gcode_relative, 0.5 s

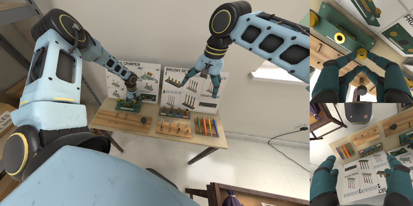R 487 46 369, 0 0 -100, 0 100 0, 112, tips 19 -66 131, 19 66 131, -19 66 131, -19 -66 131. L 443 394 89, 0 0 -100, 84 -55 0, 21, tips 19 20 130, 19 -18 130, -19 -6 131, -19 7 131. Base. Camera 120 41 661, 53 32 -78, 51 -86 0

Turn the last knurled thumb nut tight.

T2 G91 G1 X0.1 Y-0.5 Z-4.1 A0.0 B0.0 C-1.8 S0.0
T2 M100 (thumb) 0.0 -2.6 -0.6
T2 M100 (index) 0.0 4.0 -0.4
T2 M100 (middle) 0.0 3.6 -0.7
T2 M100 (ring) 0.0 -3.6 -0.7
